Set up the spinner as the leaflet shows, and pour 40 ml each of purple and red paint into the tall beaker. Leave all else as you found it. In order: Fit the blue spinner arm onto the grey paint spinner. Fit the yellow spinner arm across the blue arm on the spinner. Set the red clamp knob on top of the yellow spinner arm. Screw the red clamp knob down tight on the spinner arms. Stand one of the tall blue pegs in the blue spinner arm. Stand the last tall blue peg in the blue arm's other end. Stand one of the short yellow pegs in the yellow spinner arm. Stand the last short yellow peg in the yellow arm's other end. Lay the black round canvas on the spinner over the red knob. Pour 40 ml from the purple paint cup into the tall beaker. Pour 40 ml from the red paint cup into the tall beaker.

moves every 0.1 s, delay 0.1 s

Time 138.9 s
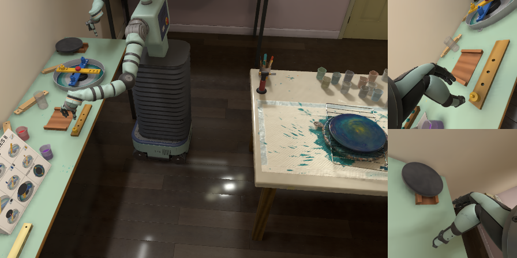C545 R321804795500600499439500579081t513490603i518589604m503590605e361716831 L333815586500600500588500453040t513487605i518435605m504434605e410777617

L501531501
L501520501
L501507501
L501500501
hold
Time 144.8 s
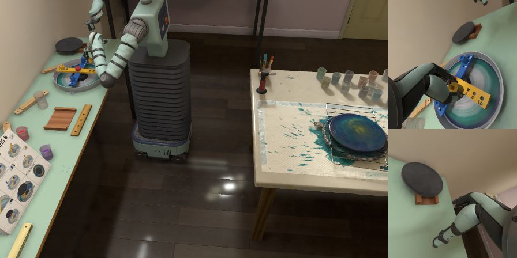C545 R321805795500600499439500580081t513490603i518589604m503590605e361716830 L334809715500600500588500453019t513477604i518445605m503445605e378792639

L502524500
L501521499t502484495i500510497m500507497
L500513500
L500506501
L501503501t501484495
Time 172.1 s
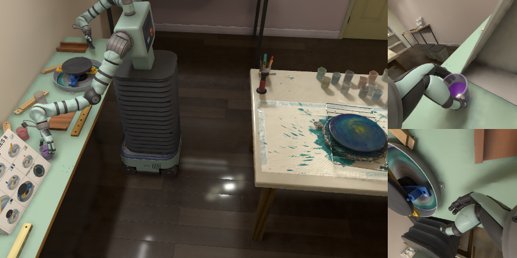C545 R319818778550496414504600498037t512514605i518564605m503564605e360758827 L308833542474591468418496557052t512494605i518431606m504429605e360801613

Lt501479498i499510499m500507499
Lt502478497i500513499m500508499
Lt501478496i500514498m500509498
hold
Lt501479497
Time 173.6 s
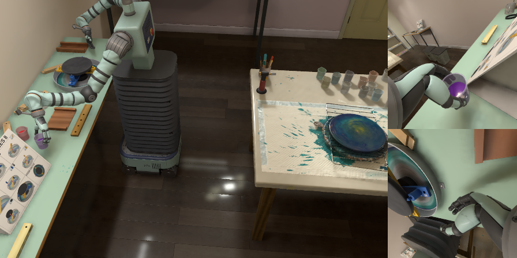C545 R319819778550496414504600498037t512514605i518564605m503564605e360758827 L307810543473591469419496558048t513492604i518432605m503431605e355797614

L493480520500512500500
L490490527500516500500
L489496531500518500500
L489499532500518500500
L488499532500519500500e510512508
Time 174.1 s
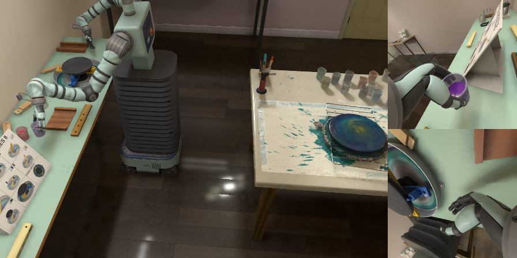C545 R319819778550496414504600498037t512514605i518564605m503564605e360758827 L302803557466591477437496578048t513492604i518432605m503431605e355801619

L488499532500519500500e510510506
L488499531500519500500e508509507
L488499531500519500500e507507506
L488498531500519500500e506506505
L488498531501519500500e506505505
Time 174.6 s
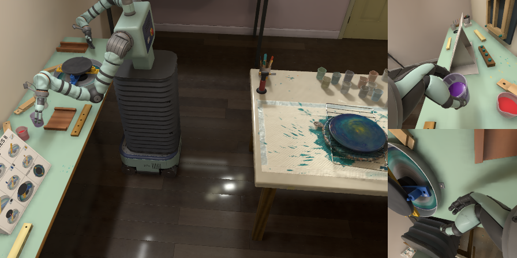C545 R319818778550496414504600498037t512514605i518564605m503564605e360758827 L294803575460591490469497595048t513492604i518432605m503431605e361807624

L488499532501519500500e505504504
L488499531500519500500
L488498531500519500500
L488498531501519500500
L488499531501519500500e502501499
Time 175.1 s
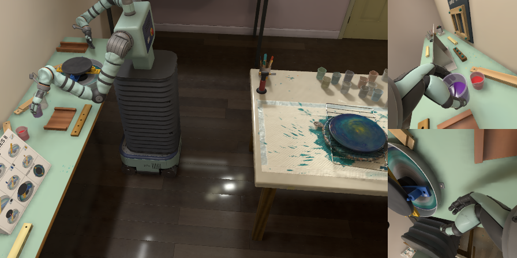C545 R319819778550496414504600498037t512514605i518564605m503564605e360758827 L287803593460591505505497600048t513492604i518432605m503431605e364809626

L488498531500519501500e502500497
L488498531500519500500e500499498
L487498530501519500500e498498498
L487498530501519500500e497498497
L487499531500519500500e496497497
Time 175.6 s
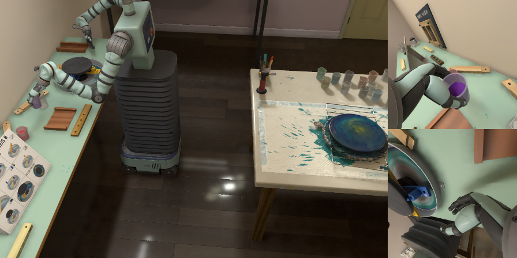C545 R319819778550496414504600498037t512514605i518564605m503564605e360758827 L280803611464591519541497591048t513492604i518432605m503431605e364809626

L487498531500519501500e495496498
L487498531501519501500e493495498
L487498531501519500500e492495498
L487498531500519500500
L487498530501518500500
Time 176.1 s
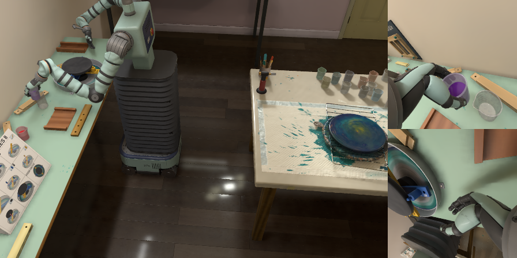C545 R319819778550496414504600498037t512514605i518564605m503564605e360758827 L272804629474592530571497571048t513492604i518432605m503431605e361807625

L488498529502517501500
L489498527502517502500
L491499522505514504500
L494500517508510506500
L497501511511506508500
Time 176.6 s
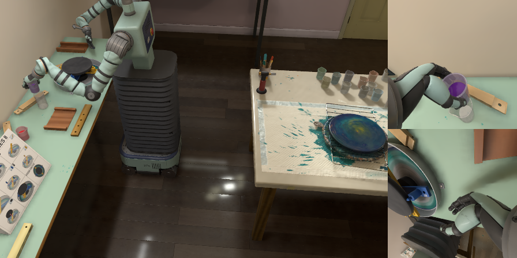C545 R319819778550496414504600498037t512514605i518564605m503564605e360758827 L266804644481589542589497546048t513492604i518432605m503431605e357805625

L499501507514503509500
L500501504515501510500
L501502502516500510500
L501503502516500510500
L501504502516500511500
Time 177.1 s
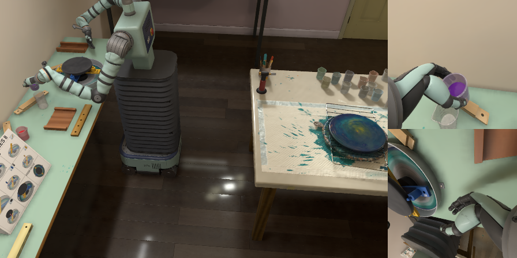C545 R319819778550496414504600498037t512514605i518564605m503564605e360758827 L265805649469570565591501542048t513492604i518432605m503431605e364809626

L501503503516500511500
L501503503515500509500
L501502501510500506500
L501500500505499503500
hold
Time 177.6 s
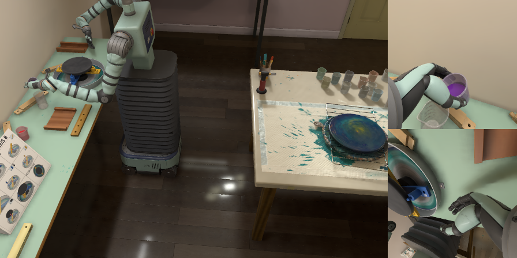C545 R319819778550496414504600498037t512514605i518564605m503564605e360758827 L264806650460547579590505543048t513492604i518432605m503431605e372814630

L501498500
hold
Lt502478496i498513498m501508499
hold
hold
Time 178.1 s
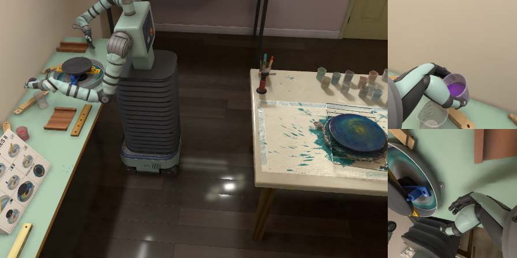C545 R319819778550496414504600498037t512514605i518564605m503564605e360758827 L264806650459546579590505544048t513492604i517432605m503431605e372814630

hold
hold
hold
hold
L501500500504501502500
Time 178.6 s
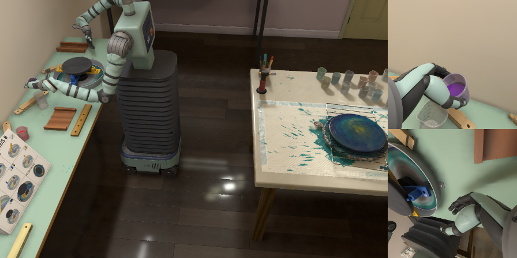C545 R319819778550496414504600498037t512514605i518564605m503564605e360758827 L264806650459546579590505544048t513491604i516431605m503431605e372814630

L502502500507501504500
L502503499509501505500
L502504499511500506500
L502503498512500507500
L502501498512500507500
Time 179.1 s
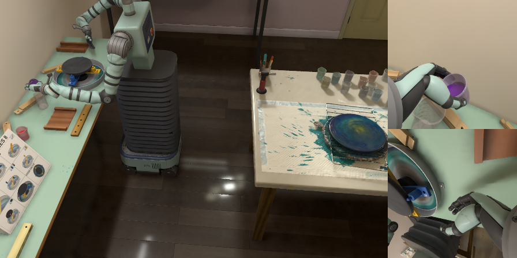C545 R319819778550496414504600498037t512514605i518564605m503564605e360758827 L264808651457530585590506543048t513491604i516431605m503431605e375816631

L502499498511500507500
L502497498511500507500
L502496498511500507500t500478497i500513499
L502496498512500507500e500501503
L502496498513500508500e500500502
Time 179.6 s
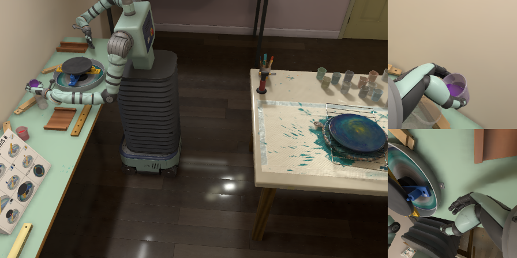C545 R319819778550496414504600498037t512514605i518564605m503564605e360758827 L265807650455505589589509545048t513491604i516431605m503431605e377817635

L503496497513500509500e498501507
L503496496513500508500e497501509
L503497497511500507500e496500508
L502497498508500506500
L502497499506500504500
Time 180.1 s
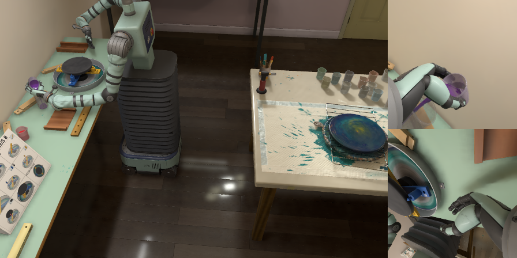C545 R319818778550496414504600498037t512514605i518564605m503564605e360758827 L266805648456479587588511547048t512491604i517431605m503431605e376817637

hold
hold
hold
hold
hold
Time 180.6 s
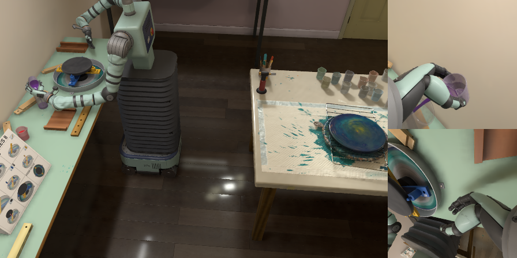C545 R319819778550496414504600498037t512514605i518564605m503564605e360758827 L266804648457474586587511547048t512491604i517431605m503431605e376817640

hold
hold
hold
hold
Lt503478497i500513498
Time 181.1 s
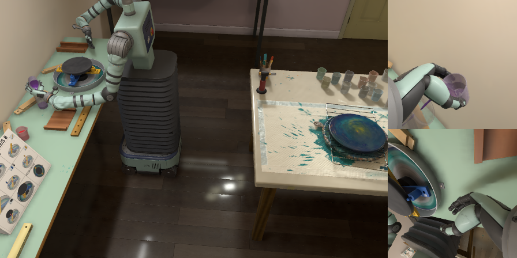C545 R319819778550496414504600498037t512514605i518564605m503564605e360758827 L266804648457474586587511547048t512491604i517431605m503431605e376817640

hold
hold
hold
hold
hold
